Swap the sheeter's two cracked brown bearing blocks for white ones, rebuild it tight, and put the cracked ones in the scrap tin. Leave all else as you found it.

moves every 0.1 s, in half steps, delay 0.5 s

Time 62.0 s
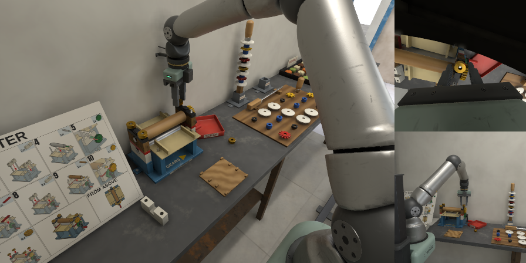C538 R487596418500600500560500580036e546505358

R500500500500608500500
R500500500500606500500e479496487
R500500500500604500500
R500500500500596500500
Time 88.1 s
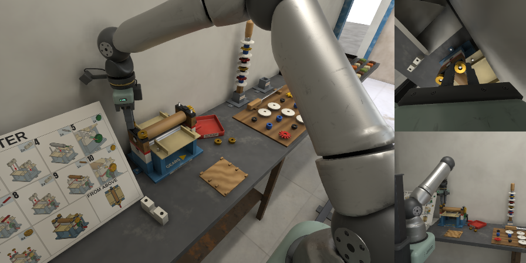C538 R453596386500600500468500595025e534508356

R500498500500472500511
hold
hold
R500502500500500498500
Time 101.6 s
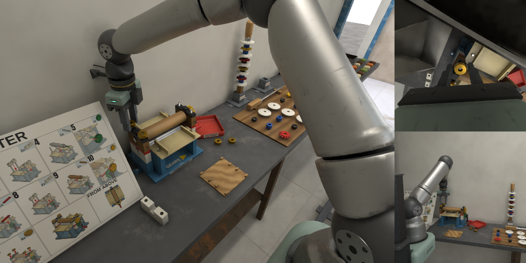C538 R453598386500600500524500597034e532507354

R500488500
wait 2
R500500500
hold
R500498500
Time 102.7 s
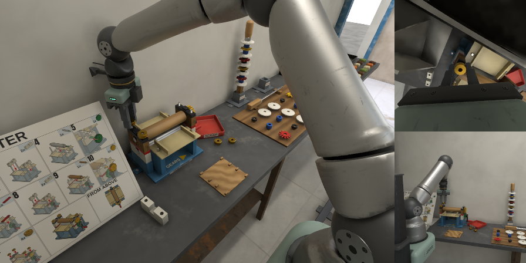C538 R453596386500600500524500597025e532506354

R526458465500542500500
R543480438500562500500
R559508417500576500500
R565530411500582500500e528444433
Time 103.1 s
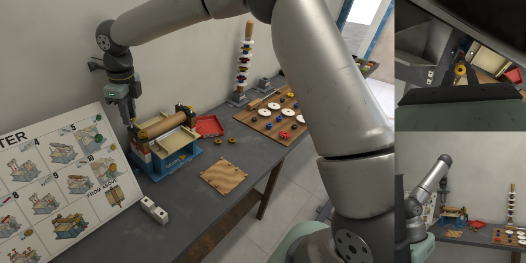C538 R453592385500600500524500597025e532505353

R563548415498584498500e517460443
R554568425498582500500e502474456
R546580432500580500500
R535594450500570500500
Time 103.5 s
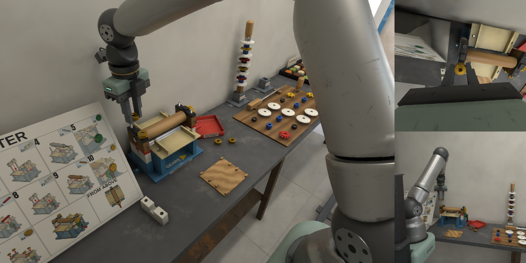C538 R461586375500600501558500581025e537495344

R522604467498552500500
R511602485498528500500
R504592496
R500578500
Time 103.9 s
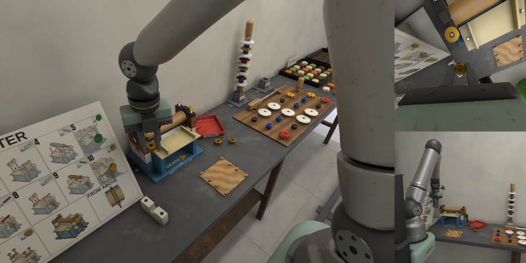C538 R474598357500600501595500531025e541485331

R500562500
R500546500e475526519
R500534500e481520513
R500522500e486514507
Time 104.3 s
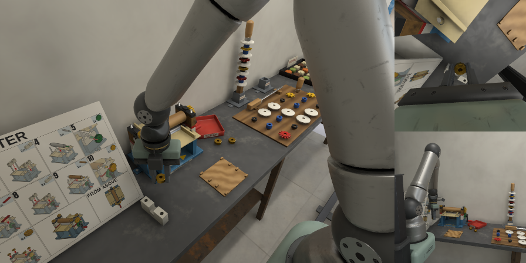C538 R479621351500600499600500498025e532489333

R500514500e492508504
R500508500e494506502
R500504500e498502502
hold
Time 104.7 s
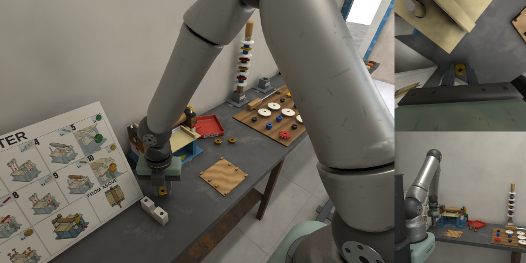C538 R479635351500600500600500499025e522498339

R500500500500502500500
hold
hold
R500500500500500500511
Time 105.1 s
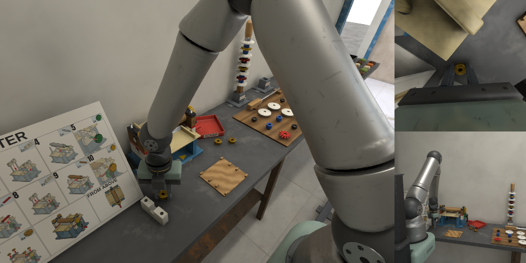C538 R479637351500600500600500499025e521499339

hold
hold
hold
hold
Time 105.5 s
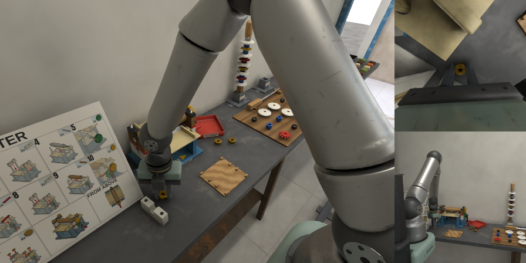C538 R479637351500600500600500498025e521499339

hold
R500490500
R500476500
R500456500
R500440500500502500503
R498422504500518500500
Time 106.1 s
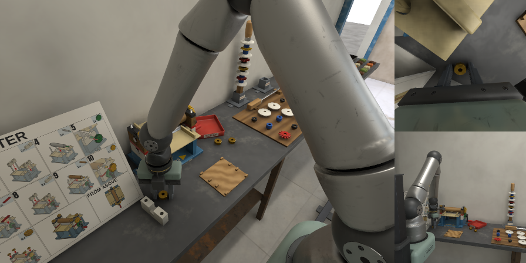C538 R479637351500600500600500498036e521499339

R496410506500538500500
R493400514500556500500e543458452
R487394523500568500500e537464454
R478398539500572500500
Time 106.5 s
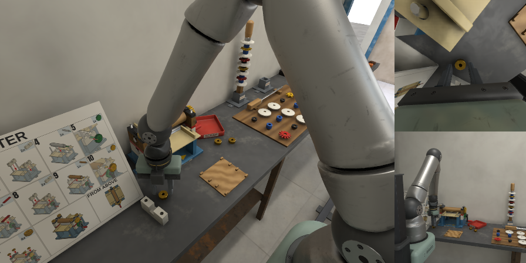C538 R478630351500600500600500498038e524496337

R467408552500572500500
R458432568498572500500
R454460574500570500500
R460496566500560498500
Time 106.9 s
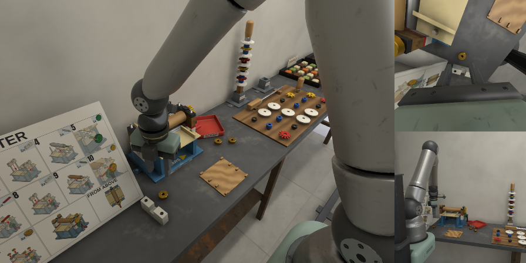C538 R477606354500600500591500458039e536484326

R471520547500546500500
R485530525502526500500
R496526508
R500518500
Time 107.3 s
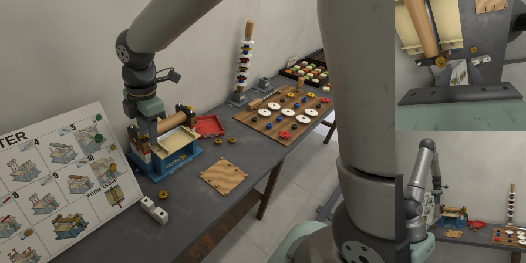C538 R469590366500600500560500420039e535484324

R502512500
hold
hold
hold
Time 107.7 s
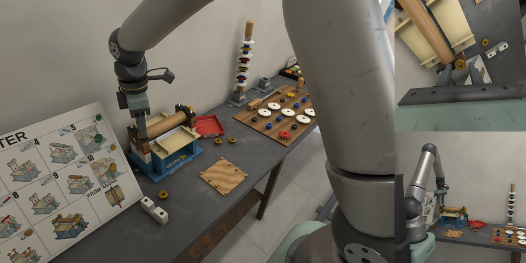C538 R464595374500600500535500406039e527490329

R500500500500500500461
hold
hold
hold
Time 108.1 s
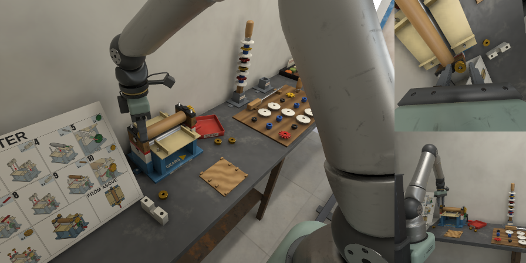C538 R464596374500600500535500406039e526490330

R500500500500478500500
R500500500500440500500e515504519
R500500500498412500500
R500500500498400500500
R500500500500394500500
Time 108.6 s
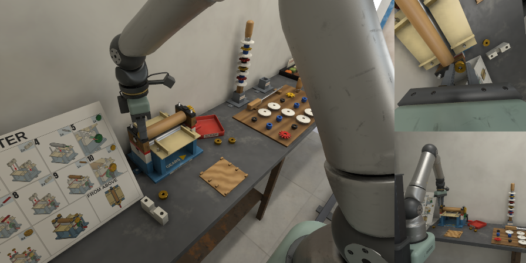C538 R464597374500600500535500406025e527490330

R500500500500392500500
R500500500498392500500e522510529
R500500500498392500500
R500500500500392500500
